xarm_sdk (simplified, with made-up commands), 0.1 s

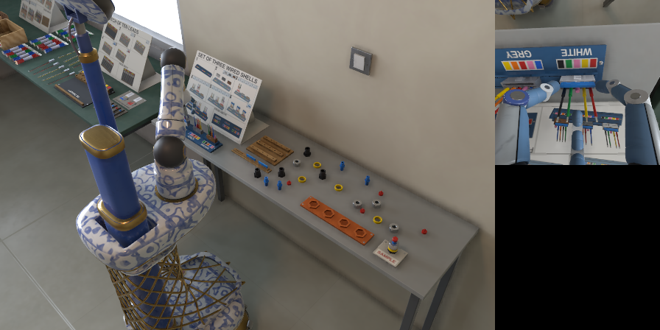R 441 409 834, 12 -1 -99, 53 84 5, 60, tips 0 -39 147, 35 20 146, -30 17 145. Base. Camera -623 -1099 2099, 52 55 -66, 70 -72 -4
arm.set_servo_cartesian([441.3, 408.7, 833.8, 177.0, 6.2, 147.4])
arm.set_gripper_position(359)
arm.move_thumb(0.0, -39.4, 146.6)
arm.move_index(34.9, 19.7, 146.4)
arm.move_middle(-30.0, 17.1, 145.3)
base.move(0.0, 0.0, 0.0)

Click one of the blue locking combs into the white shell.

arm.set_servo_cartesian([441.4, 407.8, 834.5, 177.0, 6.2, 147.4])
arm.set_gripper_position(371)
arm.move_thumb(0.0, -39.1, 146.7)
arm.move_index(33.9, 19.6, 146.4)
arm.move_middle(-33.1, 19.1, 146.3)
